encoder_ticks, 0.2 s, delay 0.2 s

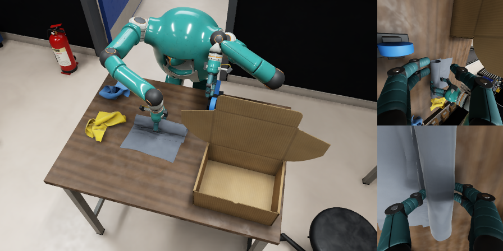R joints 129 35 -87 72 -67 91 63, 529 12 36, -17 -1 -99, -99 0 17, 48, tips 0 -34 146, 12 32 147, -12 32 147. L joints 99 76 -18 144 -91 115 83, 422 213 192, 62 0 -78, 78 -1 62, 40, tips 0 29 146, 12 -28 147, -12 -28 147. Torso joints 351. Base. Camera 1332 349 1184, -58 -14 -80, -25 97 1
3518,2444,1062,2865,1285,3080,2768,48,0,-34,146,12,32,147,-12,32,147,3179,2911,1842,3685,1010,3357,2993,40,0,29,146,12,-28,147,-12,-28,147,351,0,0,2048

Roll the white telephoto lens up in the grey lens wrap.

3511,2454,1062,2903,1365,3105,2792,33,0,-16,141,12,19,144,-12,18,144,3178,2911,1842,3685,1010,3356,2993,40,0,28,146,12,-28,147,-12,-28,147,351,0,0,2048
